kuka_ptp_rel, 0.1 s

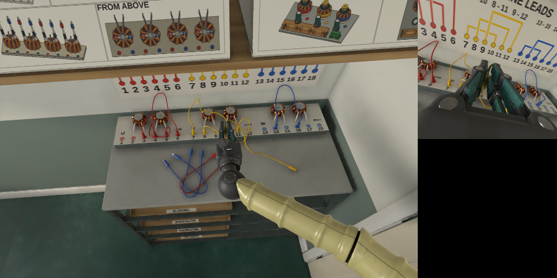R joints 112 56 63 126 6 51 100, 814 -169 234, 96 24 -17, 25 -97 1, 10. Torso joints 588. Base. Camera 302 -233 965, 53 13 -84, 20 -98 -3

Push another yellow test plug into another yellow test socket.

PTP_REL {A1 -3.09, A2 -1.72, A3 0.53, A4 -2.04, A5 -4.89, A6 0.49, A7 2.35}
GRIP(6.7)
